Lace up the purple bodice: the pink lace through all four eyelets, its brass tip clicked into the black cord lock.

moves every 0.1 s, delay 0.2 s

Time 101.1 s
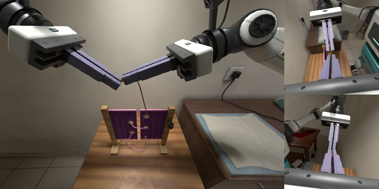C536 R488527306407537500500500600005e614532278 L484531306577564500501500400005e377516263 E500535

hold
R501500500
R505499500 L496500500
R509498500 L492500499
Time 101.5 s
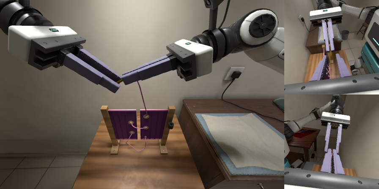C536 R488527306407536500500500600005e614532278 L484531306577564500501500400032e377516263 E500535

R515499501498504497500e509492489 L489504496
R520503501496508493500 L487510494
R521510501493512488500 L489514492
R521516502491515484500 L492515492
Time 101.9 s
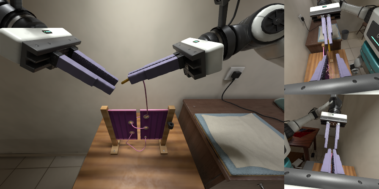C536 R494527306409541504506503600005e618529273 L480534304577564501501500400032e374518260 E500535

R521519503490518482500 L496511495
R521520502489519482500 L498506498
R521520501489519482500
R522520500489519482500
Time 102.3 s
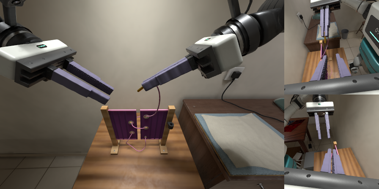C536 R503535307425564518533513593005e619519269 L478538302577564501501500400032e372521257 E500535

R522519500490519482500e488473499
R522519500490519481500
R522518499489519482500
R522518498489519482500
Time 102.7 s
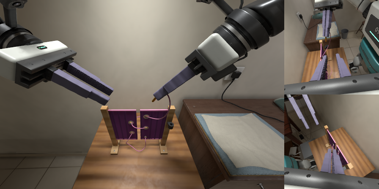C536 R513544307452584524562513577005e614508269 L477538302577564500501500400032e372521257 E500535

R522518498489519482500
R521518499489520484500
R518518502489521487500
R515519506490522490500e483492508
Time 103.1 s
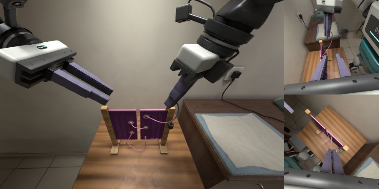C536 R523552306483597518585505553005e605501272 L477538302577564501501500400032e372521257 E500535

R511521510490524494500e486496508
R509521512491525497500
R507521512493522498500
R505519509494517498500
